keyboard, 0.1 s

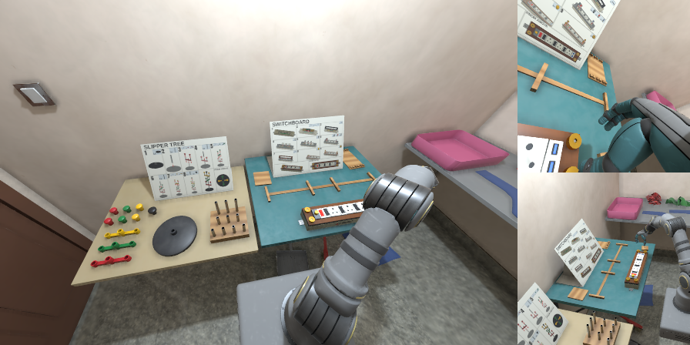R 526 567 468, 0 100 0, 40 0 92, 53, tips 12 7 104, 20 72 105, 6 72 105. Base. Head -10 44. Camera 695, 0 69 72, 100 0 0

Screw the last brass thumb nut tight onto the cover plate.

> d1 r8 s5 z8
